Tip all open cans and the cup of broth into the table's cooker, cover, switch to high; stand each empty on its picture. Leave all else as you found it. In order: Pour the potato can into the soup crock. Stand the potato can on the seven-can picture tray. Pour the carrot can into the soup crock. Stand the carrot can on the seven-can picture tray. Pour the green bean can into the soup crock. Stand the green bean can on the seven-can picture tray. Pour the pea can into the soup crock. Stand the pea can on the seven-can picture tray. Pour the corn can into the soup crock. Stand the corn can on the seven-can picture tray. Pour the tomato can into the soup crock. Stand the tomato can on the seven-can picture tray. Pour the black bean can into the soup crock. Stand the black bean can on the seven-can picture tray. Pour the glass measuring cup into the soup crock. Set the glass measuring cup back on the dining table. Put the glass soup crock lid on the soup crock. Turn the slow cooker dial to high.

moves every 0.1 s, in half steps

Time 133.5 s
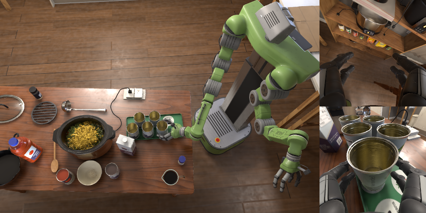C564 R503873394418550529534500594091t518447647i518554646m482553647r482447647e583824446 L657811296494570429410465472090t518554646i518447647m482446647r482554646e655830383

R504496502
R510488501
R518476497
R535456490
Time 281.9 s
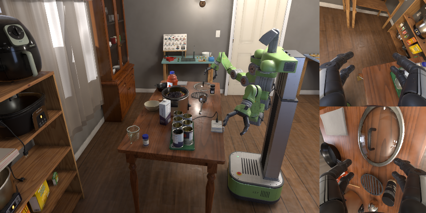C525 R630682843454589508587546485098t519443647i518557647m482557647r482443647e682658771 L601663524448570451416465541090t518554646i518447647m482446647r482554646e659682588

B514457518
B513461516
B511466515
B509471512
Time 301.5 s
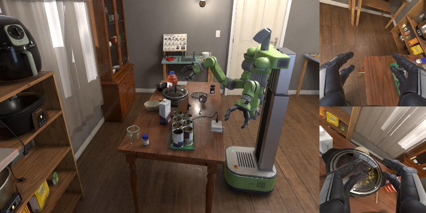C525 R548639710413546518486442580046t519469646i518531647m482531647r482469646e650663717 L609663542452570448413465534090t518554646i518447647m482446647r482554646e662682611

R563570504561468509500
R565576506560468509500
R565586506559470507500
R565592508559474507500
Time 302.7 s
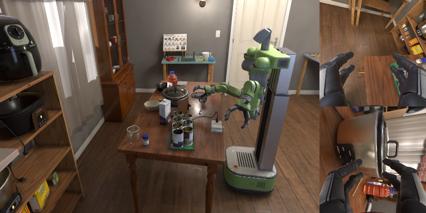C525 R572682712404524512477403507047t519469646i518531647m482531647r482469646e698694735 L609663542452570448413465534090t518554646i518447647m482446647r482554646e662682611

hold
hold
R500500502
R498500502
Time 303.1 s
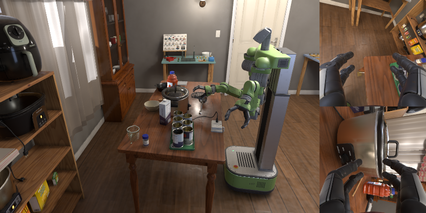C525 R572682712404524512477403507047t519469646i518531647m482531647r482469646e698694734 L609663542452570448413465534090t518554646i518447647m482446647r482554646e662682611

hold
R500500502
R502500502
hold
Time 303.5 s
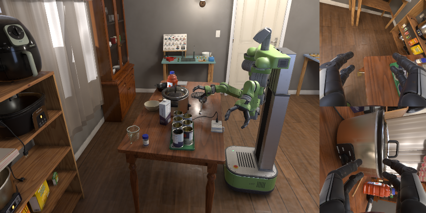C525 R572682712404524512477403507047t519469646i518531647m482531647r482469646e698694734 L609663542452570448413465534090t518554646i518447647m482446647r482554646e662682611

hold
hold
Rt500501500
Rt500510503i500495502m500495502r500503503
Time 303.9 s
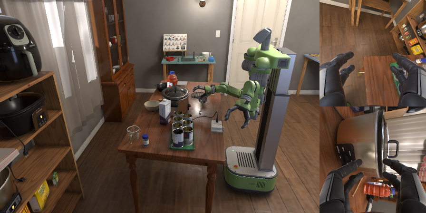C525 R572682712404524512477403507046t519470647i518531647m482531647r482469646e698694734 L609663542452570448413465534090t518554646i518447647m482446647r482554646e662682611

Rt500532502i500491506m500491506r500511507
Rt500551495i500482508m500482508r500517508
Rt500557483i500482506m500482506r500520505
Ri500487502m500487502r500515502
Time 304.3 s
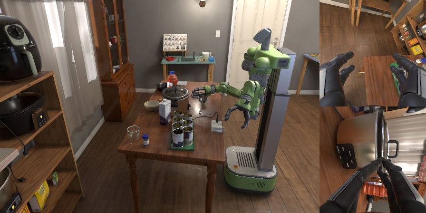C525 R572682712404524512477403507000t519518646i518527657m482516656r482484656e698694734 L609663542452570448413465534090t518554646i518447647m482446647r482554646e662682611

Ri500489500m500494500
Rt499516489i500486499m500497500
Rt497505496i500481495m500495496r500505496
Rt491496499i500476483m500493484r500506483
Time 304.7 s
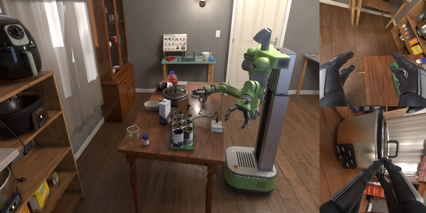C525 R572682712404524512477403507000t517519646i518527657m482508653r482494653e698694734 L609663542452570448413465534090t518554646i518447647m482446647r482554646e662682611

Rt485485501i500480464m500497465r500501465
Rt487484500i500487458m500501459r500496459
Rt491483501i500492464m500504471r500498470
Rt495491500i500501482m500504485r500496488
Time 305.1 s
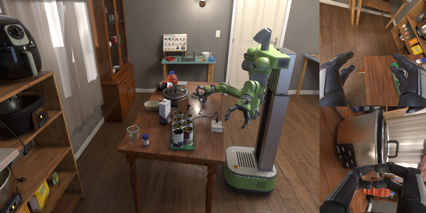C525 R572682712404524512477403507000t502501646i518511613m482509612r482492612e698694734 L609663542452570448413465534090t518554646i518447647m482446647r482554646e662682611

Ri500502494r500496497
Ri500501497m500502497r500497497
Rt501496502
Rt510487505i500500499
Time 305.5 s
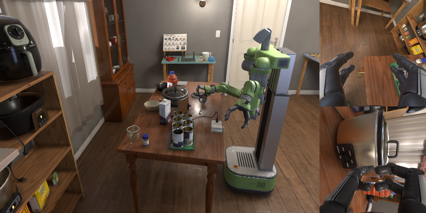C525 R572682712404524512477403507000t500497647i518512609m482511609r482489609e698694734 L609663542452570448413465534090t518554646i518447647m482446647r482554646e662682611

hold
Rt510487504
Rt510484503i500499500
Rt509483502
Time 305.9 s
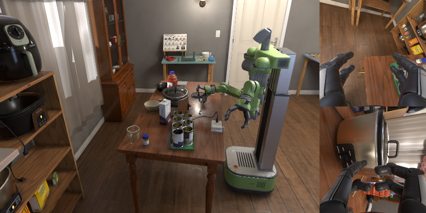C525 R572682712404524512477403507016t513480653i518512609m482511608r482489608e698694734 L609663542452570448413465534090t518554646i518447647m482446647r482554646e662682611

Rt505483501
Rt502484499
Rt500484498
Rt500484498
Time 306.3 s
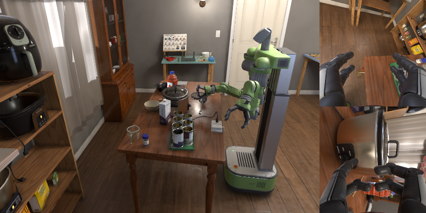C525 R572682712404524512477403507040t518455652i518511609m482511608r482489608e698694734 L609663542452570448413465534090t518554646i518447647m482446647r482554646e662682611

Rt500484497
Rt500484496
Rt500485495
Rt500491497
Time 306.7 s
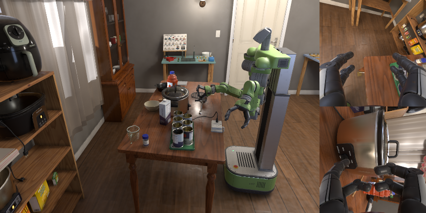C525 R572682712404524512477403507058t518438648i518511609m482511608r482489608e698694734 L609663542452570448413465534090t518554646i518447647m482446647r482554646e662682611

hold
R498506502
R492522503
R486540502
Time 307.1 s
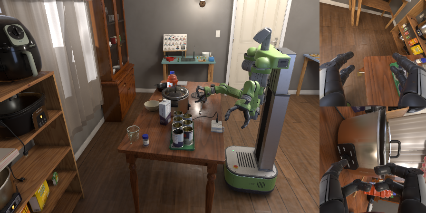C525 R570685712404524512477403507062t518433647i518511609m482511608r482489608e697695734 L609663542452570448413465534090t518554646i518447647m482446647r482554646e662682611

R482552502t500501500
R480554502
R482546504
R488536501500500500500t500501500
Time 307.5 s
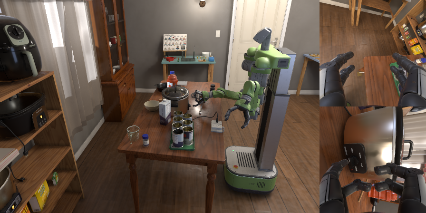C525 R567694712404524512477403507061t518434647i518511609m482511608r482489608e696697734 L609663542452570448413465534090t518554646i518447647m482446647r482554646e662682611

R494524501
R496512500
Rt500501500
hold
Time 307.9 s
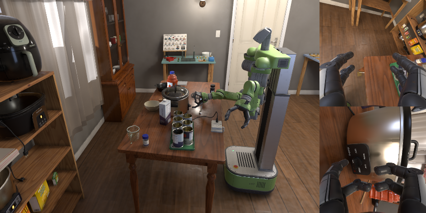C525 R565698712404524512477403507060t518435647i518511609m482511608r482489608e695698733 L609663542452570448413465534090t518554646i518447647m482446647r482554646e662682611

hold
hold
hold
Rt500501500
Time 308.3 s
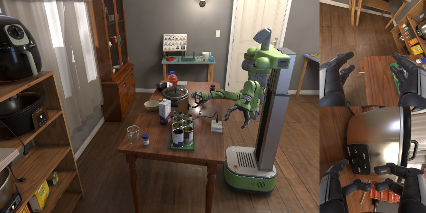C525 R565698712404524512477403507060t518436647i518511609m482511608r482489608e695698733 L609663542452570448413465534090t518554646i518447647m482446647r482554646e662682611

hold
hold
hold
hold
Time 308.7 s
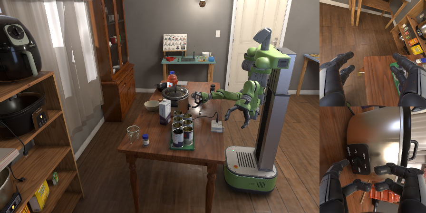C525 R565698712404524512477403507059t518436647i518511609m482511608r482489608e695698733 L609663542452570448413465534090t518554646i518447647m482446647r482554646e662682611

hold
hold
hold
hold
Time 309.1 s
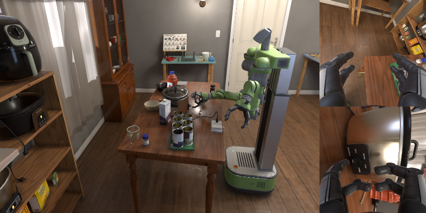C525 R565698712404524512477403507059t518437647i518511609m482511608r482489608e695698733 L609663542452570448413465534090t518554646i518447647m482446647r482554646e662682611

hold
hold
hold
hold
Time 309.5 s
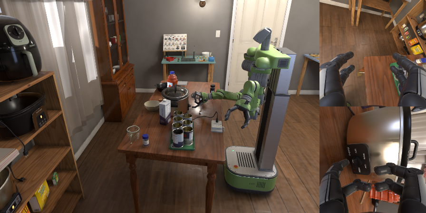C525 R565698712404524512477403507059t518437647i518511609m482511608r482489608e695698733 L609663542452570448413465534090t518554646i518447647m482446647r482554646e662682611

hold
hold
hold
hold
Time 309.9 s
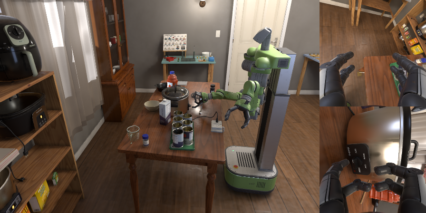C525 R565698712404524512477403507059t518437647i518511609m482511608r482489608e695698733 L609663542452570448413465534090t518554646i518447647m482446647r482554646e662682611

hold
hold
hold
hold
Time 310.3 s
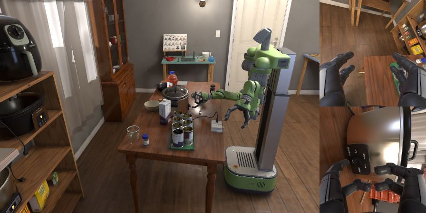C525 R565698712404524512477403507059t518437647i518511609m482511608r482489608e695698733 L609663542452570448413465534090t518554646i518447647m482446647r482554646e662682611

hold
hold
hold
hold
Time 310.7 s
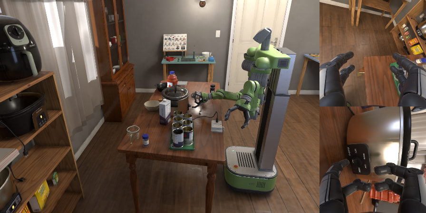C525 R565698712404524512477403507059t518437647i518511609m482511608r482489608e695698733 L609663542452570448413465534090t518554646i518447647m482446647r482554646e662682611

hold
hold
hold
hold
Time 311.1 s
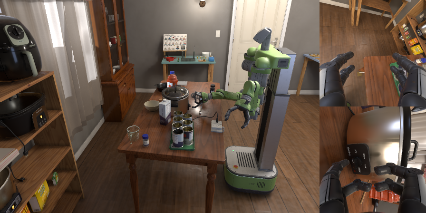C525 R565698712404524512477403507059t518437647i518511609m482511608r482489608e695698733 L609663542452570448413465534090t518554646i518447647m482446647r482554646e662682611

hold
R502510502
R502520500
R494516501
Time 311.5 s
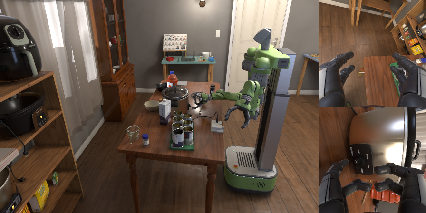C525 R565701712404524512477403507059t518437647i518511609m482511608r482489608e696698734 L609663542452570448413465534090t518554646i518447647m482446647r482554646e662682611

R486504502
R484496504
R486496504500500498500
R488496503
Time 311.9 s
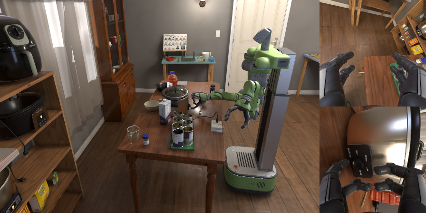C525 R562701712404525512476403507059t518437647i518511609m482511608r482489608e693698733 L609663542452570448413465534090t518554646i518447647m482446647r482554646e662682611

R490496503
R495496505
R497492504
R498490504
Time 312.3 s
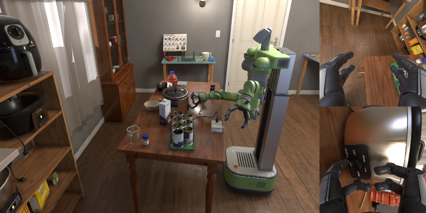C525 R560700713404525512476403507059t518437647i518511609m482511608r482489608e692698732 L609663542452570448413465534090t518554646i518447647m482446647r482554646e662682611

R500488502
R500490500
R502490496
R502488496t501496498
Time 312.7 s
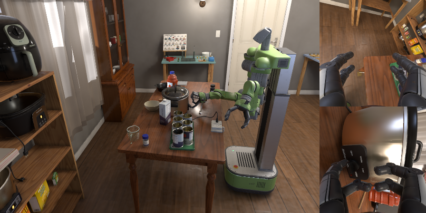C525 R560698712404525512476403507060t518435646i518511609m482511608r482489608e691697732 L608663542452570448413465534090t518554646i518447647m482446647r482554646e662682611

R502486496t501495497
R502484496
R504484498
R504484502
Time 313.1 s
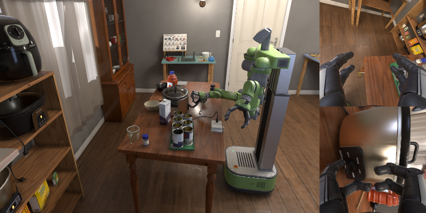C525 R560696712404525512476403507066t519429643i518511609m482511608r482489608e690697731 L608663542452570448413465534090t518554646i518447647m482446647r482554646e662682611

R502488504
R502492504t500499500
R506492501t500498499
R510494497t500498499
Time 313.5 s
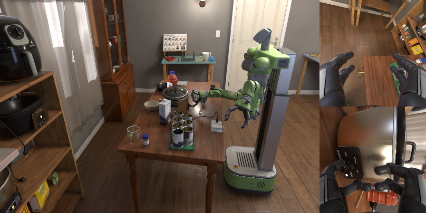C525 R560694712404525512476403507068t519428643i518511609m482511608r482489608e690696731 L608663542452570448413465534090t518554646i518447647m482446647r482554646e662682611

R515496494t500498498
R524498495
R531500502
R526502519
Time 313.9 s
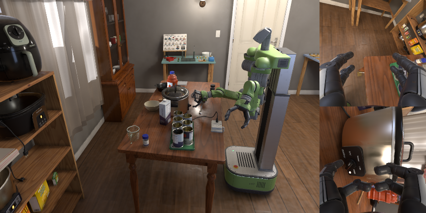C525 R565694711404525512476403507069t519426641i518511609m482511608r482489608e693696732 L609663542452570448413465534090t518554646i518447647m482446647r482554646e662682611

R514506535
R507508543
R503508544
R498504532
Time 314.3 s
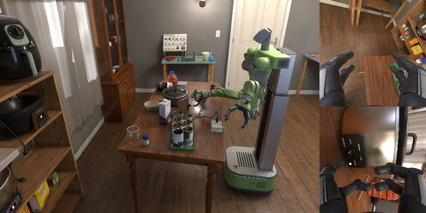C525 R566695719404525512476403507069t519426641i518511609m482511608r482489608e698696734 L609663542452570448413465534090t518554646i518447647m482446647r482554646e662682611

R492502521
R487500510
R484500504
R486500500
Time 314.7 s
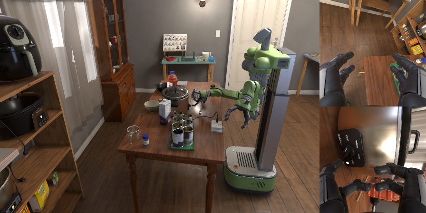C525 R563696721404525512476403507069t519426641i518511609m482511608r482489608e696696734 L609663542452570448413465534090t518554646i518447647m482446647r482554646e662682611

R490500501
R496498500
hold
hold
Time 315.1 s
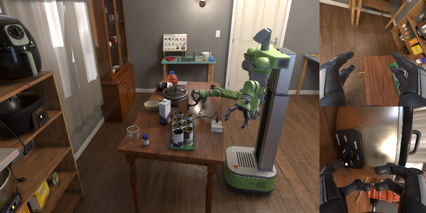C525 R562696721404525512476403507069t519426641i518511609m482511608r482489608e695696733 L609663542452570448413465534090t518554646i518447647m482446647r482554646e662682611

hold
hold
R498500500500500502500
R494500499
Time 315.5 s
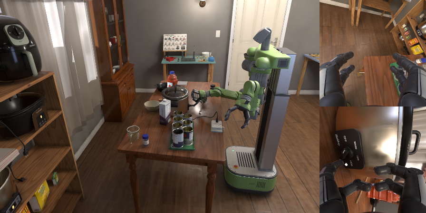C525 R561696721404524512476403507070t519426641i518511609m482511608r482489608e694696733 L609663542452570448413465534090t518554646i518447647m482446647r482554646e662682611

R495502495t500499500
R497502492
R499506492
R499508494
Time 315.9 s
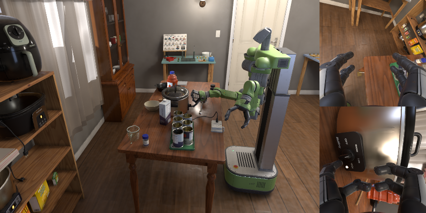C525 R561697719404524512476403507071t519424640i518511609m482511608r482489608e693697733 L609663542452570448413465534090t518554646i518447647m482446647r482554646e662682611

R499508494498500502500
R501508494t501499499
R501508494t501498499
R501506494t500497498
